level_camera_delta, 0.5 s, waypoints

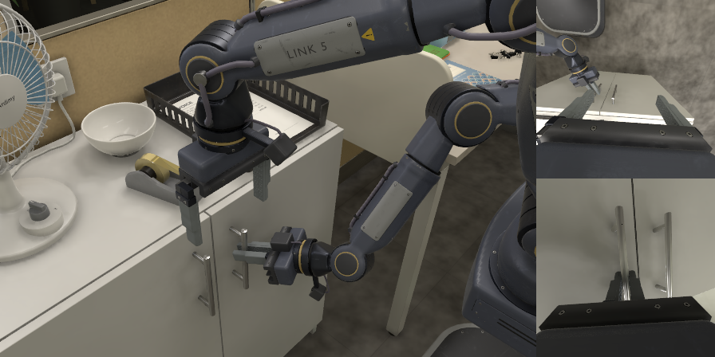R -49 757 700, -91 26 33, -34 0 -94, 12. L -51 476 512, 0 100 0, -70 0 -72, 110. Camera 1450, 0 63 77, 100 0 0

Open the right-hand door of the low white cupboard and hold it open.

R519500485500491500488 L497508509503499504464
